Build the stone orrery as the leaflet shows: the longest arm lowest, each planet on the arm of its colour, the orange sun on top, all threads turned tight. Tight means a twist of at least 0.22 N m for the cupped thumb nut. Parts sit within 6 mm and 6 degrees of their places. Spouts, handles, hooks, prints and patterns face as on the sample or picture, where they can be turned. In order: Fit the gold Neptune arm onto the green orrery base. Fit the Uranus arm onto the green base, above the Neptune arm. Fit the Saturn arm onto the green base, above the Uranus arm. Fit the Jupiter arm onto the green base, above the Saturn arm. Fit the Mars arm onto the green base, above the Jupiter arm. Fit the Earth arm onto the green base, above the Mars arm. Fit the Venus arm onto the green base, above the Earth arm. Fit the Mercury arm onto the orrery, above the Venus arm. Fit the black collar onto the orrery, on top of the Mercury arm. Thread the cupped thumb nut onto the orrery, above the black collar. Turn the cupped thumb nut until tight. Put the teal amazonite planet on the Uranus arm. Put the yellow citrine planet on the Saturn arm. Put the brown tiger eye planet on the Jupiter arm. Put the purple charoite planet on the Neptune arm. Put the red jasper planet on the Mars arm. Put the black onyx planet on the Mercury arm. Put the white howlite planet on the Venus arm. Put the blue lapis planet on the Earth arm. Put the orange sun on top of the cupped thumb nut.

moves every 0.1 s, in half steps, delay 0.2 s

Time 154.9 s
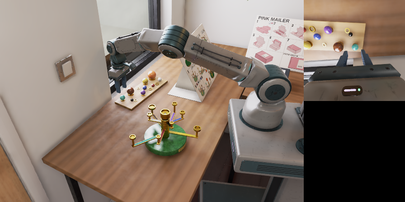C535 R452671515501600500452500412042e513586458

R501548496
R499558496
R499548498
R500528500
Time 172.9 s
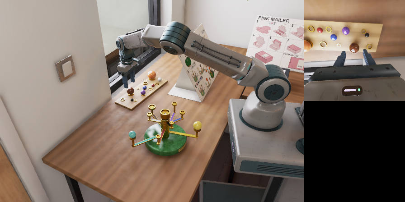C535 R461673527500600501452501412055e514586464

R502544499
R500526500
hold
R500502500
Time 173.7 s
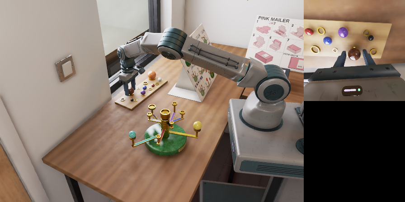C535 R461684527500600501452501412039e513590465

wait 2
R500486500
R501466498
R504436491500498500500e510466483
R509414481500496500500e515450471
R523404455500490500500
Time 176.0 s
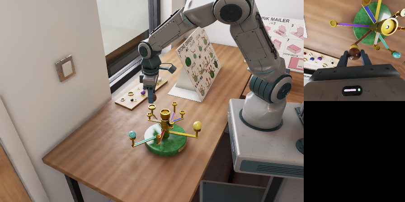C535 R491653466500600500485500401039e549544424

R498522501
R498528501
R500526500
R500522500
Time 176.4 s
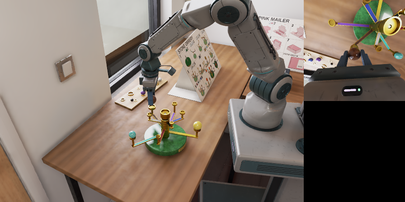C535 R491657467500600500485500401039e547545424

R500514500
R501506502
hold
R502500499
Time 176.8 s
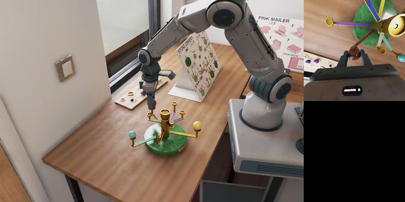C535 R491661467500600500485500401039e545547424

hold
R500500500500500500512
hold
hold
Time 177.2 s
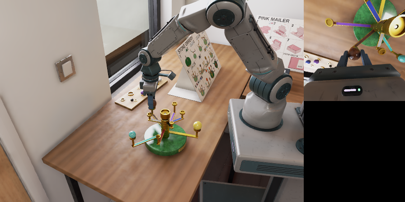C535 R491661467500600500485500401049e545547424

hold
R500498500
R500486500
R500470500
R500452506
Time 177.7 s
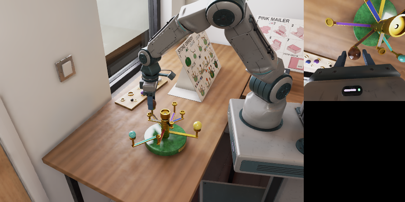C535 R491660467500600500485500401051e546546424

R496442518e523486502
R488452551500506500500
R483474583500510500490
R475498610499516498500
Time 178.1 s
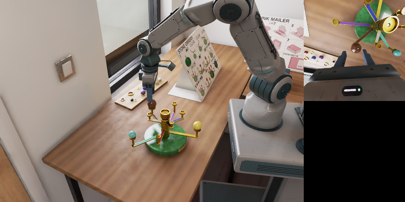C535 R490649471500600500483500401051e549544426

R474518621499520498500
R474534623500524500500e426554559
R475542618501524502500
R474550614502524501500
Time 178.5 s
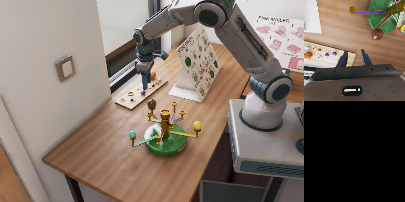C535 R484652496501600500469500405041e536552437

R475556610502522499500
R481560592500518500500
R484560572501512502500
R491548544e476544533
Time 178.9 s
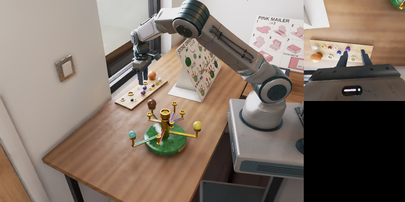C535 R479663519501600500455500411041e523567453

R495534520501502502500
R497516505
R501506502
hold
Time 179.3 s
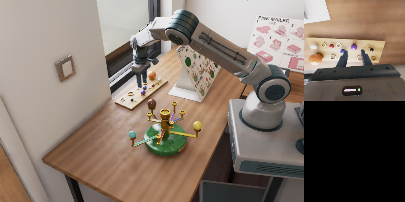C535 R478671525500600500452500412041e520573458

hold
hold
hold
R500514500
R500532500
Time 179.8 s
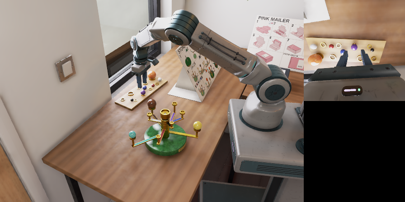C535 R478671525500600500452500412041e520573458

R502550499
R500558500
R500548500
R500530500
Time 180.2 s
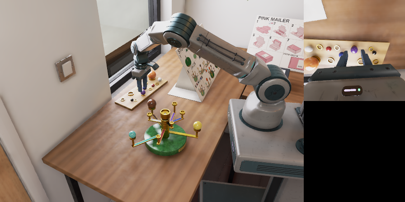C535 R478681525500600500452500412041e518578460

hold
R500502500
hold
R500500500500500500460
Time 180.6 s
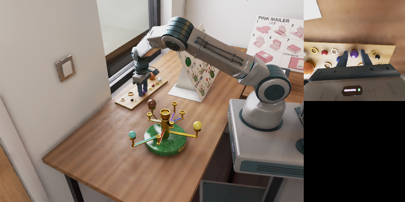C535 R478685525500600500452500412041e517580461

hold
hold
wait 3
R500488500
R502474499
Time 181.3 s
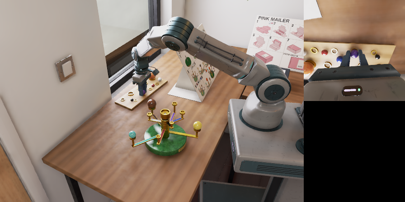C535 R478685525500600500452500412025e517580461

R503448495e510474483
R510428489500498500500
R527418468500496500500
R548420446500494500500
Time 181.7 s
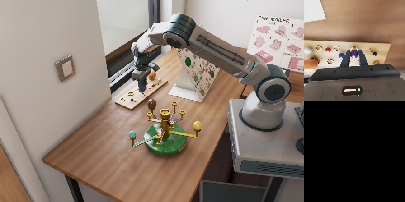C535 R479675524500600500453500412025e519574458

R562434428499490498500
R569452418499488498500e561424434
R576470412499488498500e566432435
R579480409499490498500e572436442
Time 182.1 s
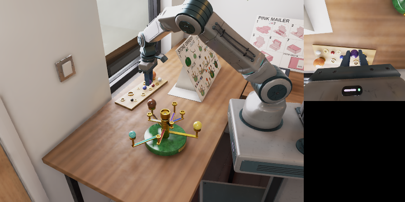C535 R491661510500600500459500409025e531557446

R579490409499490498500e574440450
R576498412500490500500e574448458
R568506420500492500500
R557510435499494498500
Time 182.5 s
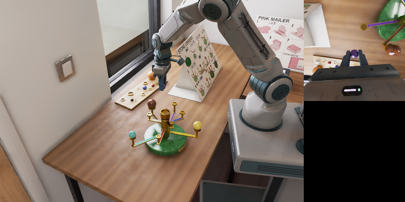C535 R507658491500600500466500406025e547543435

R538512457
R522512474
hold
R503502497
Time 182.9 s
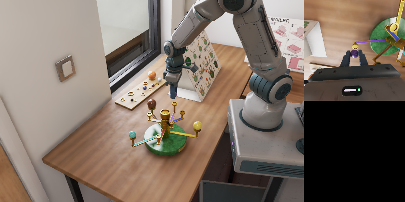C535 R516660481500600500468500405025e555539432

hold
hold
R498512501
R498524501
R498528501
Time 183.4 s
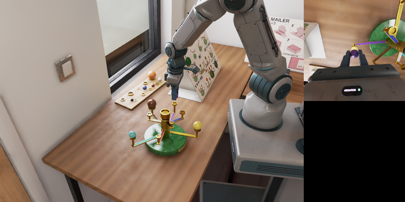C535 R517661480500600500468500405025e554539432

R500526500
R502522499
R500516500
hold
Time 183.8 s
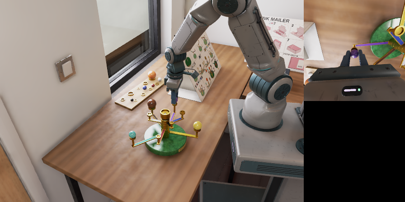C535 R517667480500600500468500405025e550542433

hold
hold
hold
R500500500500500500512
hold
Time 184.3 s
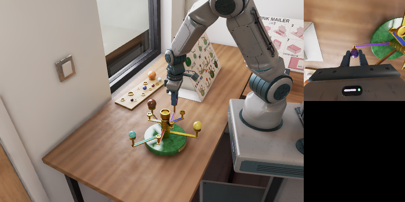C535 R517668480500600500468500405025e549542433

hold
hold
R500498500
R500486500
R500470500
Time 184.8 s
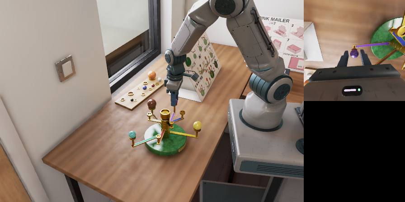C535 R517668480500600500468500405037e549542433

R498452507
R491442519501498498500e527486491
R475446546501492496500e496502501
R461460570500482494496
